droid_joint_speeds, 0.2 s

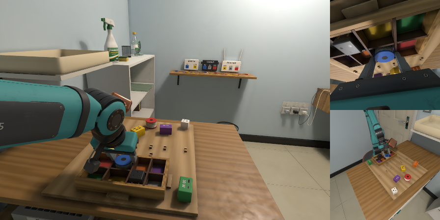R joints 18 -24 134 12 44 -23, 480 -104 64, 47 -1 -88, 2 100 0, 56. Camera 58 -268 402, 92 9 -37, 11 -99 3

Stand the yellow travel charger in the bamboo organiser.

[-0.01, -0.04, -0.14, -0.04, 0.17, 0.06, 0.38]
